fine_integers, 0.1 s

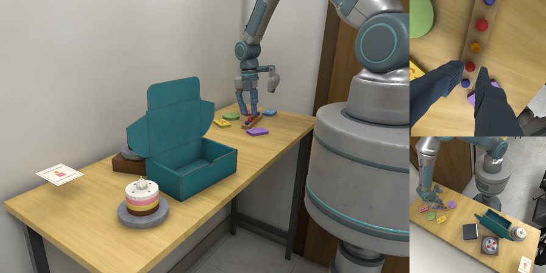R 548 -138 56, -14 -5 -99, -92 -38 15, 23. Camera -242 799 434, 70 -61 -37, -65 -76 1
54839,-13779,5644,25061,-16818,-1287,2310

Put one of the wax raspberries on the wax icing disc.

54915,-13702,5018,25132,-16703,-1318,2310
